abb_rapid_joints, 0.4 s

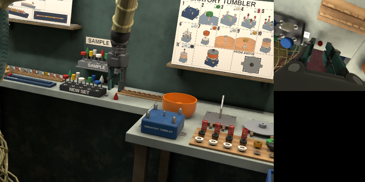R joints 123 20 33 116 107 40 -150, 630 -86 63, -1 0 -100, 68 -73 -1, 34. Torso joints 718. Camera -31 -1448 520, 47 83 -30, 88 -47 8
MoveAbsJ [122.5,19.7,33.3,116.5,107.3,39.8,-150.3], vmax, fine, tool0;
g_MoveTo 34.3;
Set_torso [717.5];

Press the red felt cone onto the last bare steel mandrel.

MoveAbsJ [121.8,19.2,32.6,116.3,106.1,38.8,-149.4], vmax, fine, tool0;
